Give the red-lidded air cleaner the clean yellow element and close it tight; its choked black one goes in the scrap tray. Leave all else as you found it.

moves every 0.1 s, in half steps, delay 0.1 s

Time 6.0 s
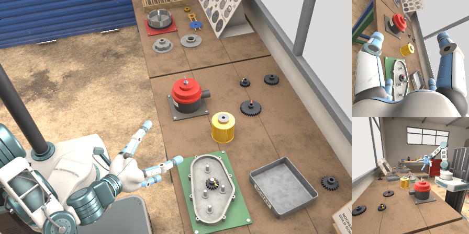C548 R464706396555529578583475451160t500407658i593500658m500593658r407500658e386647360

hold
R500496500
R500484500e500484500
R500468500e502466500
R500454500e500456500
R500446500e495456505
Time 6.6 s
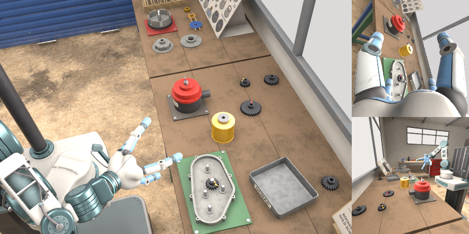C548 R464701396555529578583475451160t500407658i593500658m500593658r407500658e386644360

R500450500e497458503
R500456500e498458500
R500460500e502458500
R500458500e500458500
R500458502e500458500
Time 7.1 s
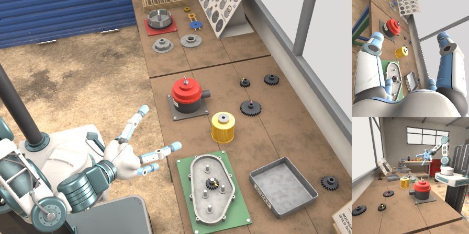C548 R464688396555529578583475451160t500407658i593500658m500593658r407500658e386633361

R500458500e500458500
R500464500e503460497
R500476500e506464492
hold
hold
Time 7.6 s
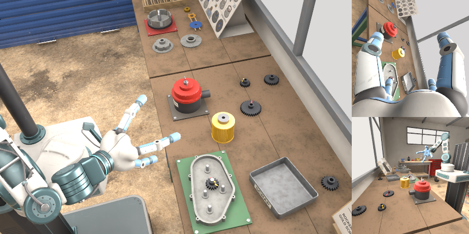C548 R464680396555529578583475451160t500407658i593500658m500593658r407500658e386621360

hold
hold
hold
hold
R502500501500500502500
R507504504499498504500
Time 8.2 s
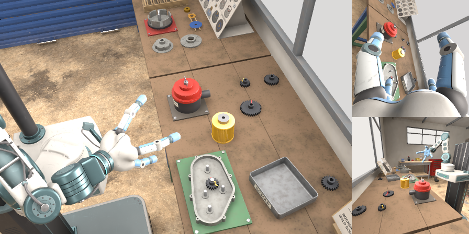C548 R464680396555529578583475451160t500407658i593500658m500593658r407500658e386621360

R515512509499498511500
R522516513500498515500
R527520518499496519500
R533524523497496521500
R538528529496498526500
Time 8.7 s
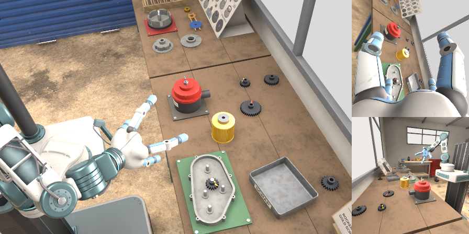C548 R470685400548537580588487454160t500407658i593500658m500593658r407500658e393622359

R544530534495498528500
R550532541493498531500e557496512
R554532548492500533500e563496519
R558530557491504531500e562496523
R559526563489506532500e561498528
